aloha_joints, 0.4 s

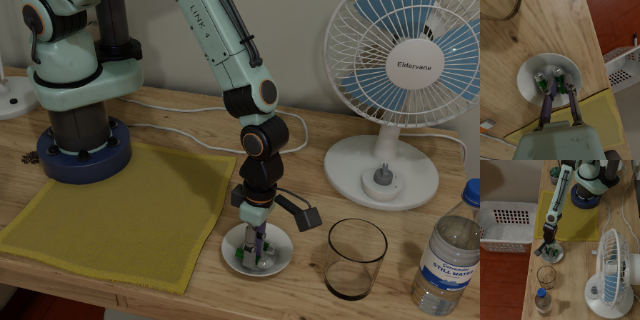R joints -24 51 -3 99 3 29 -9, 385 135 30, 5 -7 -100, 50 -86 9, 13. Camera 776 -133 582, -67 41 -62, 51 86 2
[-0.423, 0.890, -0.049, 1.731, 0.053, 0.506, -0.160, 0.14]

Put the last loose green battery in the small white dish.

[-0.423, 0.890, -0.049, 1.731, 0.053, 0.505, -0.160, 0.31]
